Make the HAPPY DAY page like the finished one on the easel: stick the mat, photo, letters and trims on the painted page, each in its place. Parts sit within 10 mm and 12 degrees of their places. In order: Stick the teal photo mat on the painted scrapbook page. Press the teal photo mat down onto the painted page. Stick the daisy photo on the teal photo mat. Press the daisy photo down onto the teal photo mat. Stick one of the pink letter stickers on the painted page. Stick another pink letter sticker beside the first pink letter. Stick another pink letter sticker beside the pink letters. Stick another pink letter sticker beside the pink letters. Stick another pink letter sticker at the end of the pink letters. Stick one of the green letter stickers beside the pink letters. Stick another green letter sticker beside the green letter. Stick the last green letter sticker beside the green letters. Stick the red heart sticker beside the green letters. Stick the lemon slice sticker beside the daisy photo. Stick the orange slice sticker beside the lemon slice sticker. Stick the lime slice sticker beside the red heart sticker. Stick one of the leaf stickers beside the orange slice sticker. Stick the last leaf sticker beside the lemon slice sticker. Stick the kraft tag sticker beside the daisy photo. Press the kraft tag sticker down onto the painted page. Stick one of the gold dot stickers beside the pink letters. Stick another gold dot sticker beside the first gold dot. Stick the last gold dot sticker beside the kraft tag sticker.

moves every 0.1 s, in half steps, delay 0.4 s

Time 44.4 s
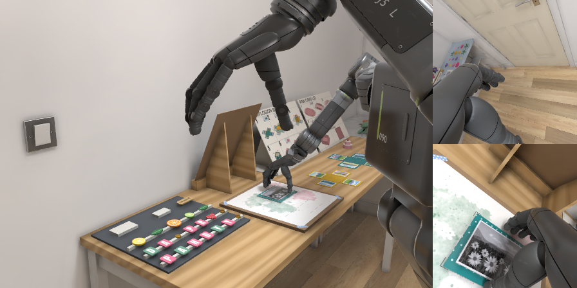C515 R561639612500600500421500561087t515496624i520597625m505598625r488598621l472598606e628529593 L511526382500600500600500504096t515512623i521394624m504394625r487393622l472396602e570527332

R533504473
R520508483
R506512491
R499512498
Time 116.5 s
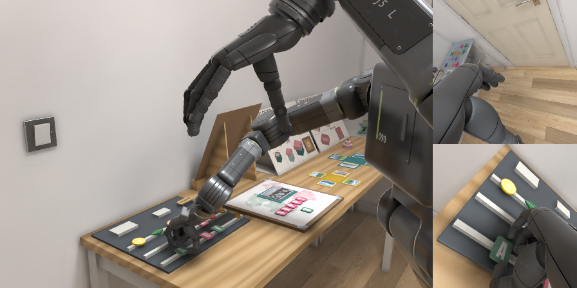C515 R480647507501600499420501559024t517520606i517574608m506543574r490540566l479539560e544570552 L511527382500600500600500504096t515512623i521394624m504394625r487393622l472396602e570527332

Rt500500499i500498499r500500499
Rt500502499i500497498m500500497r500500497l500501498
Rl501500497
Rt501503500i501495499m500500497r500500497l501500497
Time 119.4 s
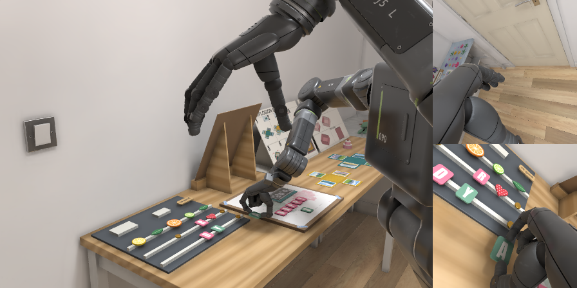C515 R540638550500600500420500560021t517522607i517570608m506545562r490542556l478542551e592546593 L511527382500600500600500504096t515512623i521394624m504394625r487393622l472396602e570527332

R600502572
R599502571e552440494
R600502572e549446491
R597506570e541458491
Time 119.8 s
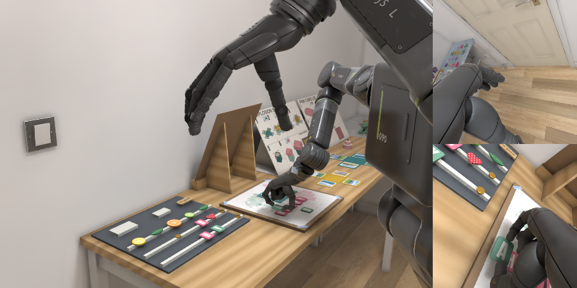C515 R560638565500600499420500560021t517522607i517570608m506545562r490542556l478542551e606532595 L511527382500600500600500504096t515512623i521394624m504394625r487393622l472396602e570527332

R583512559e522476494
R564520548
R536522528
R514522512
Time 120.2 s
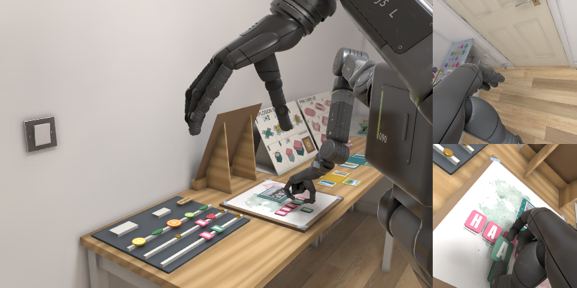C515 R582640580500600499421501561021t517522607i517570608m506545562r490542556l478542551e616521594 L511526382500600500600500504096t515512623i521394624m504394625r487393622l472396602e570527332

hold
R499504498
hold
hold
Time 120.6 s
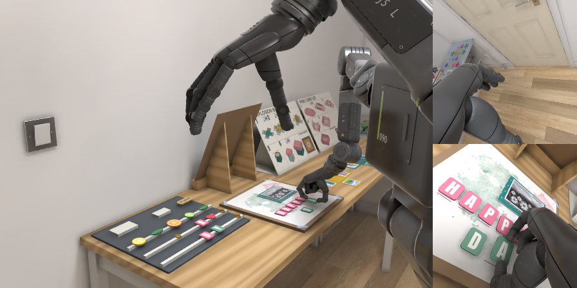C515 R589644585500600499421501561021t517522607i517570608m506545562r490542556l478542551e616522594 L511526382500600500600500504096t515512623i521394624m504394625r487393622l472396602e570527332

hold
hold
R497498499
R496498498
hold
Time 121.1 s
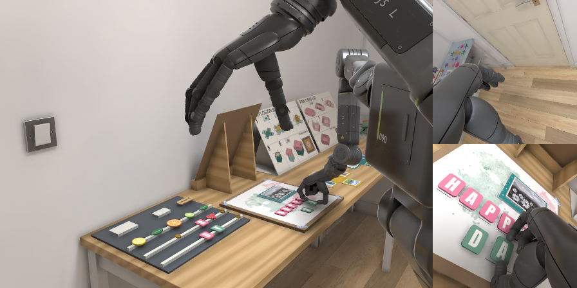C515 R589644585500600499421501561021t517522607i517570608m506545562r490542556l478542551e615523594 L511526382500600500600500504096t515512623i521394624m504394625r487393622l472396602e570527332

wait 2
R496514498500496500500
R495526496500494500500
R495524496
R498510497
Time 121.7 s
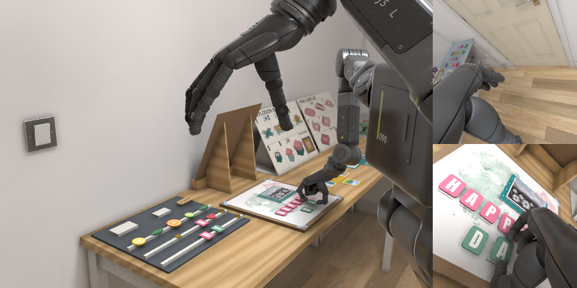C515 R588644585500600499421501561021t517522607i517570608m506545562r490542556l478542551e615523594 L511526382500600500600500504096t515512623i521394624m504394625r487393622l472396602e570527332

hold
hold
Rt500502499i501497499
R500498500t500500501i500499500
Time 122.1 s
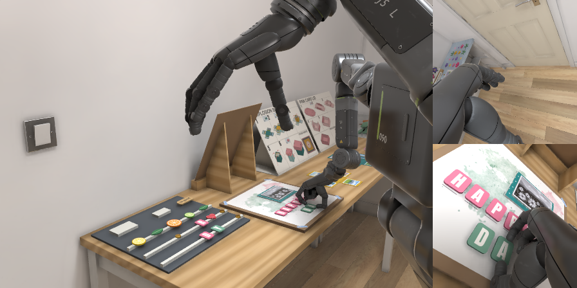C515 R588648585500600499419501559021t517522607i517570608m506545562r490542556l478542551e612526595 L511526382500600500600500504096t515512623i521394624m504394625r487393622l472396602e570527332

R500490500t500499500i500501500
R502482496t500498500i500502500
R522482482495500491500t499497500i499503500
R538488470491500485500t499493501i499507500m500499504r500500503l501498502
R531504474t499495501m500498507r500499504l501498503
R513514487497500495500t500497500m500498508r501497504l501498506
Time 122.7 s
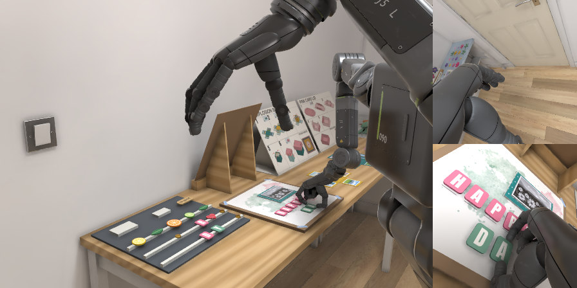C515 R588647585501600499419501559022t517521607i517571608m506545562r490542556l478542551e613525595 L511526382500600500600500504096t515512623i521394624m504394625r487393622l472396602e570527332

R502514496i500502500m500499507r500499505l500499504
R499508498m500500505
Rr500500504l500500502
R499502498m500501502r500500502
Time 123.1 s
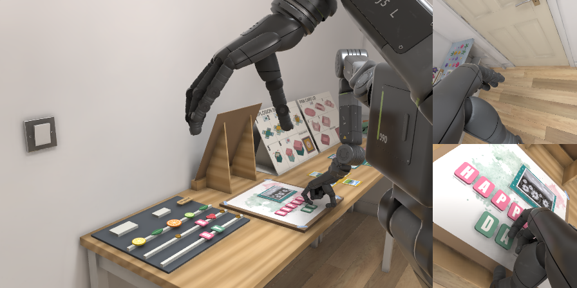C515 R594647580507600495419509559030t516515608i516577607m506543569r490541560l479540554e614524595 L511526382500600500600500504096t515512623i521394624m504394625r487393622l472396602e570527332

R499490498i499503503r500500502l501500502
R494476494r500500502
R473464486
R448460476501500502500i500500499l500500501
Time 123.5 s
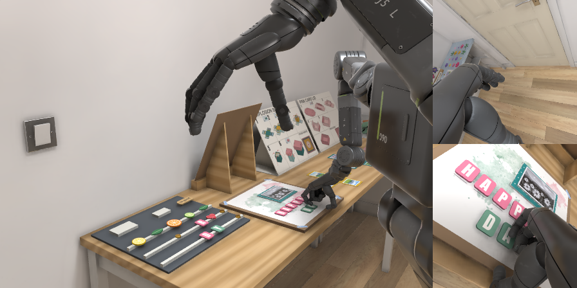C515 R594647580507600495419508559030t516515607i516577606m506543574r490540564l478539558e613524595 L511526382500600500600500504096t515512623i521394624m504394625r487393622l472396602e570527332

R419468463i500499499
R396478453501500502500
R386488448501500502500
R385494446502502503500
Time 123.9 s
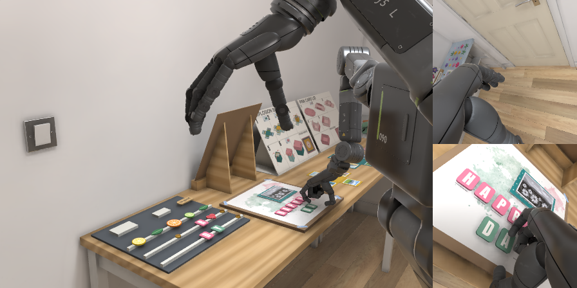C515 R589641578507600495419509559031t516515607i516580608m506544574r490540566l479539559e616519594 L511526382500600500600500504096t515512623i521394624m504394625r487393622l472396602e570527332

R388498447
R386498448502502503500
R386498448
R388500447502500503500
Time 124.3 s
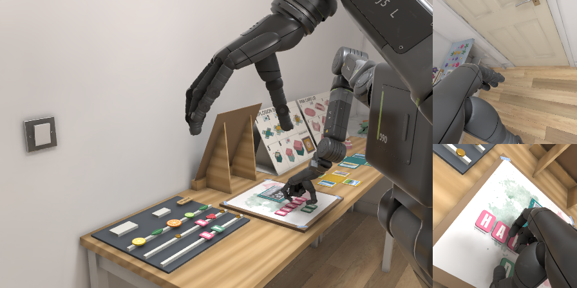C515 R568639569506600496420507559031t516515607i516579608m506544574r490540566l479539560e611526595 L511526382500600500600500504096t515512623i521394624m504394625r487393622l472396602e570527332

R388500447502500503500
R389500448
R386500448502502503500e415560472
R389502448e411554465
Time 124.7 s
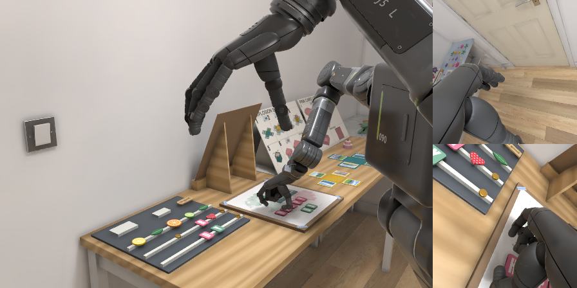C515 R546639558504600497420505560031t516515607i516579608m506544574r490540566l479539560e600539595 L511526382500600500600500504096t515512623i521394624m504394625r487393622l472396602e570527332

R392504449504502502500e413548462
R398506452504500502500e419546456
R414512459502500503500
R437520470
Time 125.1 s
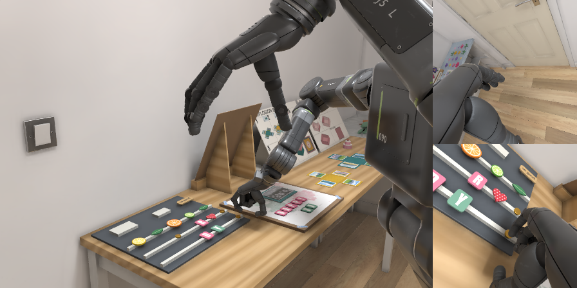C515 R524639548502600498420503560031t516515607i516579608m506544574r490540566l479539560e584551590 L511526382500600500600500504096t515512623i521394624m504394625r487393622l472396602e570527332

R466522483
R487518494
R500510500501500502500
hold
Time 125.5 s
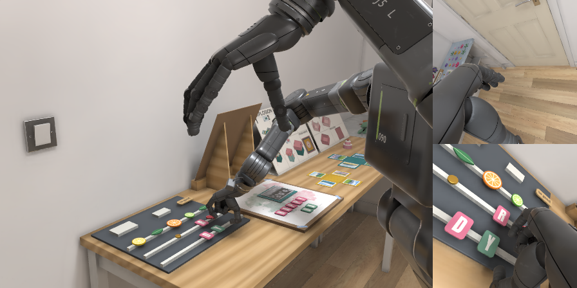C515 R507642540501600499420502560031t516515607i516579608m506544574r490540566l479539560e570559582 L511527382500600500600500504096t515512623i521394624m504394625r487393622l472396602e570527332

hold
hold
hold
hold
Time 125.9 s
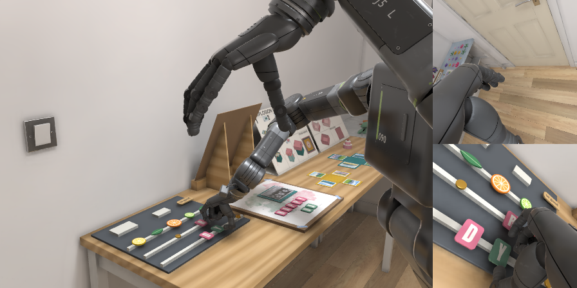C515 R505645540501600500420501560031t516515607i516579608m506544574r490540566l479539560e569561580 L511527382500600500600500504096t515512623i521394624m504394625r487393622l472396602e570527332

hold
R503498501
hold
R503498501
R503498501
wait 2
R502506499t500505499i500495500
R502512499
R502510499i501495500
Rt501504500i501495500
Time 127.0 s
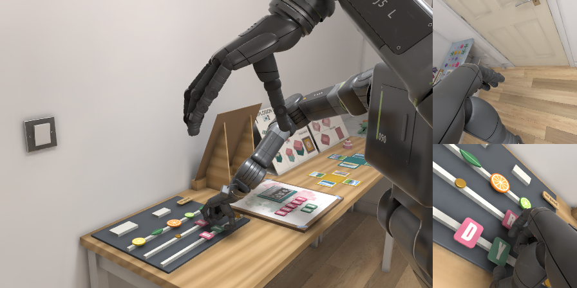C515 R505645540501600500420501560031t516515607i516579608m506544574r490540566l479539560e569561581 L511527382500600500600500504096t515512623i521394624m504394625r487393622l472396602e570527332

Ri501495500
Ri500495500
Rt500501500i500499500
Rt499499499i500498499r500500499
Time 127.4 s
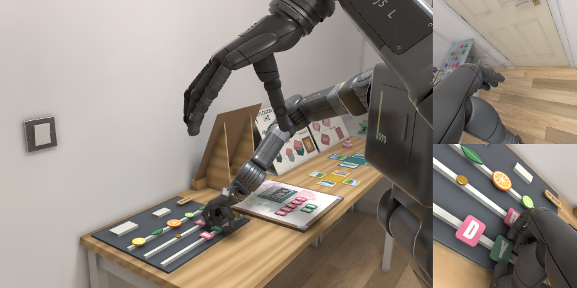C515 R505646540501600500420501560024t516520606i516574608m506544574r490540566l479539560e569562580 L511527382500600500600500504096t515512623i521394624m504394625r487393622l472396602e570527332

Rt500501499i501496498m500500497r500500497l500500498
R502500499l501500497
Rt500504499i501495498m500500497r500500497
Ri501494498m500500497r500500497l501501497
Rt500505499i501493498m500500497r500500497
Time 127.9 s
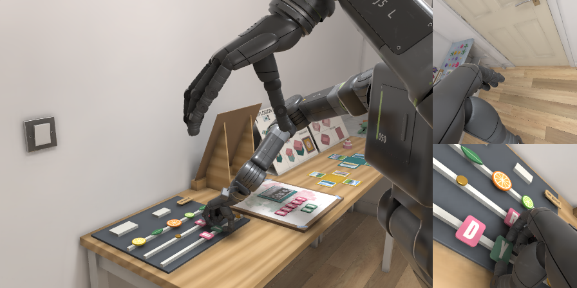C515 R505646540501600500420501561021t516521606i517570608m506544574r490540565l478539559e569562580 L511527382500600500600500504096t515512623i521394624m504394625r487393622l472396602e570527332

Rm500500497r500500497l500500498
Rm500500497r500500497l500500498
R500498500
R500492500m500500497r500501497l500501498
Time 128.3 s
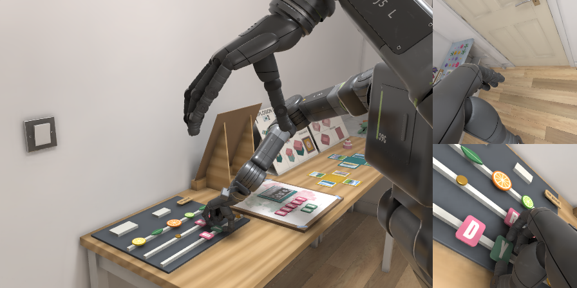C515 R505646540501600500420501561020t517522606i517570608m506544569r490540562l479540555e569562580 L511527382500600500600500504096t515512623i521394624m504394625r487393622l472396602e570527332

R503484501
R515470509m500500497l500501498
R533460520
R561464535m500501498r499501499l500501499
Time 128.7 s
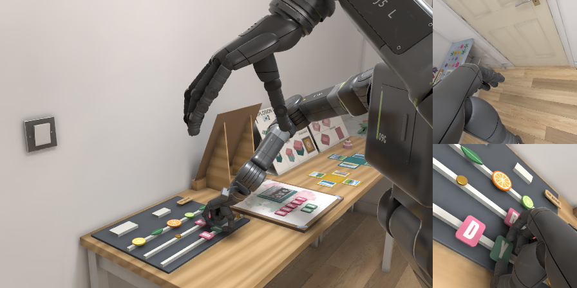C515 R505646539501600500420501560020t517522607i517570608m506544566r490540558l479540553e569562580 L511527382500600500600500504096t515512623i521394624m504394625r487393622l472396602e570527332

R584476549
R599488559
R603492561r500502499
R605496560
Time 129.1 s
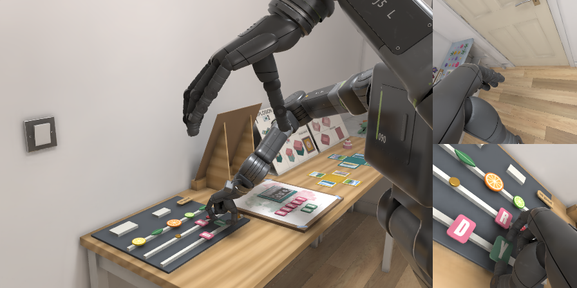C515 R513639544501600500420501560021t517522607i517570608m506545563r490541557l478541551e574557585 L511527382500600500600500504096t515512623i521394624m504394625r487393622l472396602e570527332

R603496561
R602498560
R602498560
R602498560
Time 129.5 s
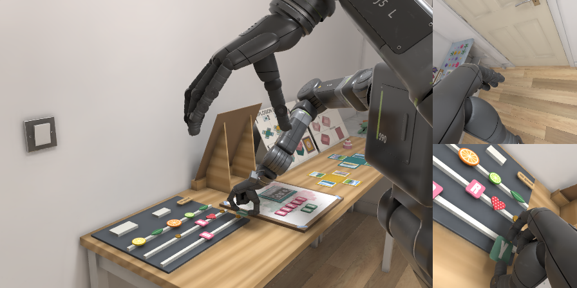C515 R531638555500600500420500561021t517522607i517570608m506545563r490543556l478542551e591547593 L511527382500600500600500504096t515512623i521394624m504394625r487393622l472396602e570527332

R602498560
R600500561e555438497
R600500561e552444494
R600500561
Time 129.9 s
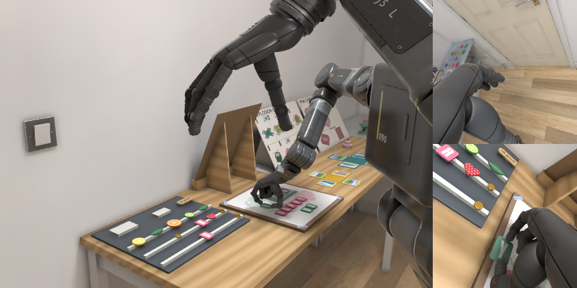C515 R553638568500600500420500561021t517522607i517570608m506545563r490543556l478542551e604533595 L511527382500600500600500504096t515512623i521394624m504394625r487393622l472396602e570527332

R602502560
R602504560
R596508558
R581514549
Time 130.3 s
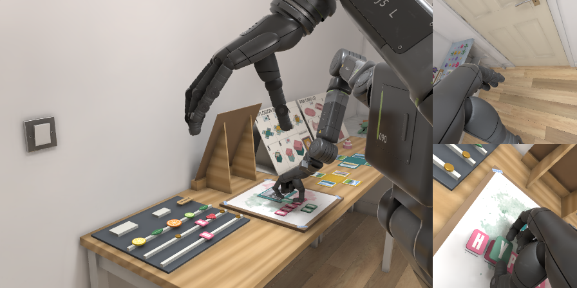C515 R570638579500600500420500560021t517522607i517570608m506545563r490543556l478542551e614522594 L511526382500600500600500504096t515512623i521394624m504394625r487393622l472396602e570527332

R562520537
R534522521
R512522509
R500514500
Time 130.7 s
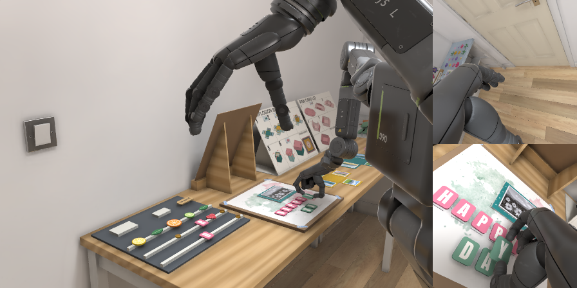C515 R590640590500600500420501561021t517522607i517570608m506545563r490543556l478542551e619517593 L511526382500600500600500504096t515512623i521394624m504394625r487393622l472396602e570527332

hold
hold
hold
hold
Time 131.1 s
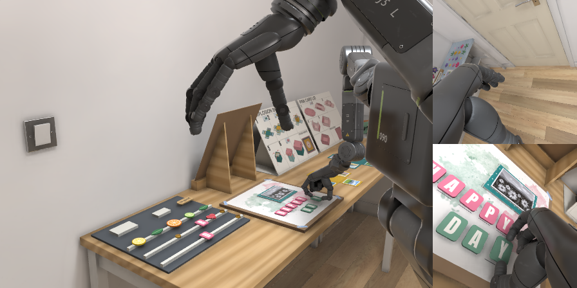C515 R594644593500600499420501560021t517522607i517570608m506545563r490543556l478542551e617521594 L511526382500600500600500504096t515512623i521394624m504394625r487393622l472396602e570527332

hold
R497498499
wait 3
R496512498
R495524496
R497522495500498500500
R498512497
hold
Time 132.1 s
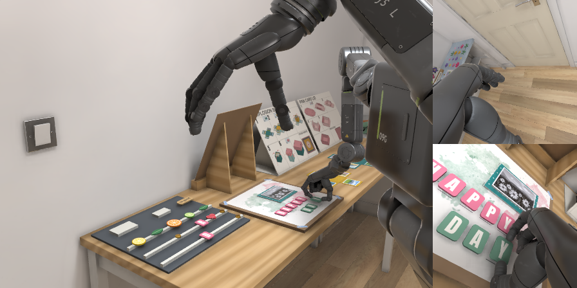C515 R594644593500600500420501561021t517522607i517570608m506545563r490543556l478542551e616521594 L511526382500600500600500504096t515512623i521394624m504394625r487393622l472396602e570527332

hold
hold
hold
R499500498t500502499i500497499
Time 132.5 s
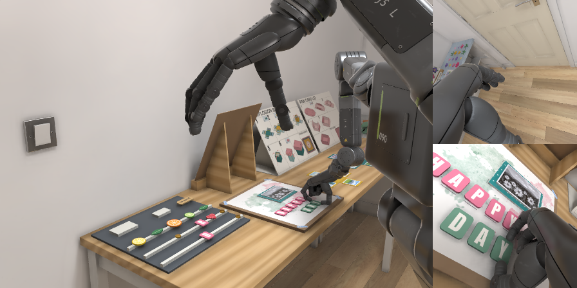C515 R594648592500600500420500560021t517522607i517570608m506545563r490543556l478542551e614525595 L511526382500600500600500504096t515512623i521394624m504394625r487393622l472396602e570527332

R499498498t500501500i500499500
R499490498t500499500i500501500
R502484496499500498500t500498500i500502500
R518482484495500491500t500497500i500503500
R533490470488500484500t499496500i499505500m500499504r500499502l500499501
R527504474490500487500m500498507r500498506l500500503
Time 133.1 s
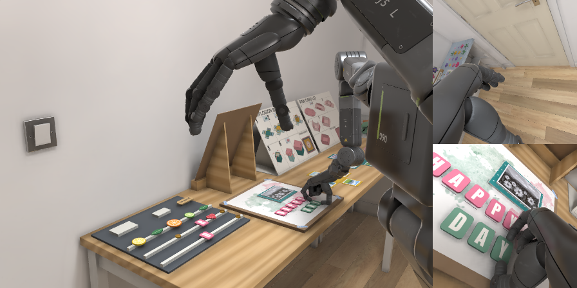C515 R594647592500600500420501560021t517522607i517570608m506545563r490543556l478542551e615524595 L511526382500600500600500504096t515512623i521394624m504394625r487393622l472396602e570527332

R513514487m500499508r500499504l500499503
R501514497499500498500m500500506r500497504l501498506
Rm500500504r500498504
hold
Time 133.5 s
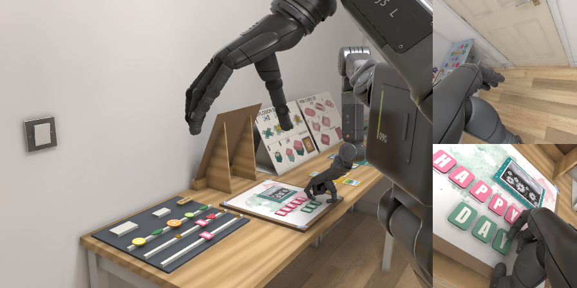C515 R599646588507600494420509560027t516518607i516575608m506544566r490542558l478541552e616521594 L511526382500600500600500504096t515512623i521394624m504394625r487393622l472396602e570527332

R501504497l500500502
R501492497499502498500i499502503r500501501
R495478496499506498500r500501501
R474466492500512500500i500502502
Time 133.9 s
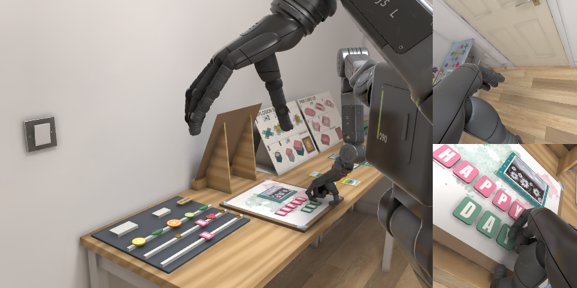C515 R599647588507600494420509560027t516517607i517575606m506543573r490539564l479539558e616522594 L511527382500600500600500504096t515512623i521394624m504394625r487393622l472396602e570527332

R449460486503516501500i500500499m500500501r500500501
R419468479503522501500i500499499
R399480473503524501500r500500501
R387490468503526501500
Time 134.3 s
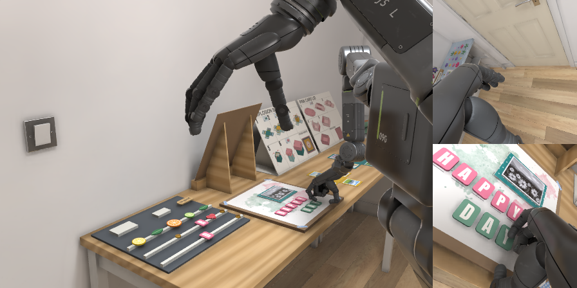C515 R597644587508600494423510563028t516517607i516577609m506543573r490540565l478539559e618518593 L511526383500600500600500504096t515512623i521394624m504394625r487393622l472396602e570527332

R389494467503526501500
R391496468503526501500
R391498468503526501500
R390498469503526501500
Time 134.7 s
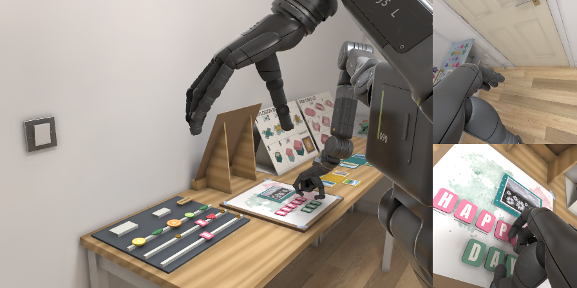C515 R577639582506600495435508576027t516517607i516576608m506543574r490540566l478539559e615519594 L511526382500600500600500504096t515512623i521394624m504394625r487393622l472396602e570527332

R389498467503526501500
R389498467504526502500
R389500467504526502500
R389500467504526502500
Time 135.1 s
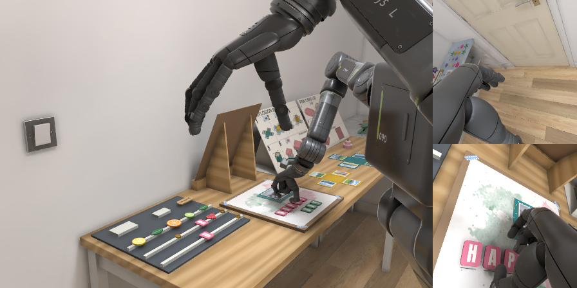C515 R558639577505600495447506585027t516517607i516576608m506543574r490540566l478539559e606531595 L511526382500600500600500504096t515512623i521394624m504394625r487393622l472396602e570527332

R390500469503524501500
R390500469503524501500e411556465
R390502469502526503500e408550457
R392504470504526502500
